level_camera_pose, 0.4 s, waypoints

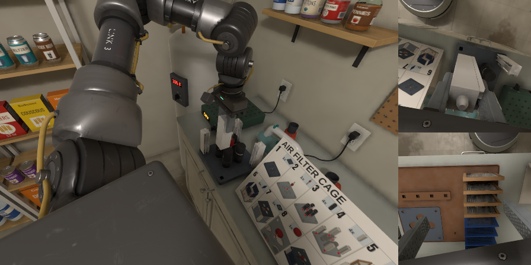R 466 347 -227, 0 100 0, -59 0 81, 110. L 85 390 451, -1 100 0, -43 0 91, 36. Base. Head 54 43. Camera 1586, 0 69 73, 100 0 0
R616587193500600500441500581110 L521598363499600500457500591036 B500500500 E500500

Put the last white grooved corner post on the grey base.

L525631362500600500459500591023 E499500
